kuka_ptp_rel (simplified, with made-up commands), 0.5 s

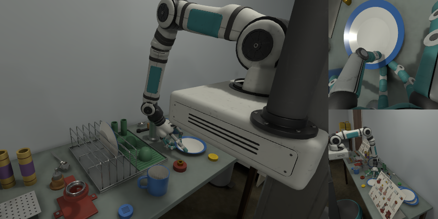R joints 2 71 96 -46 43 -16, 458 -137 25, -31 -49 -82, 44 68 -58, 23, tips 0 -20 147, 113 -36 129, 12 16 146, -12 16 146, -113 -37 129. Torso joints 873. Base. Camera -138 500 552, 69 -62 -37, -65 -76 6

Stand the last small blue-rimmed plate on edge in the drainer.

PTP_REL {A1 0.17, A2 -0.08, A3 0.22, A4 -0.25, A5 -0.12, A6 0.11}
GRIP(15.4)
SET_thumb({thumb_x 0.0, thumb_y 4.4, thumb_z 0.7})
SET_middle({middle_x -3.1, middle_y -2.9, middle_z 0.1})
SET_ring({ring_x 2.0, ring_y -2.9, ring_z 0.1})
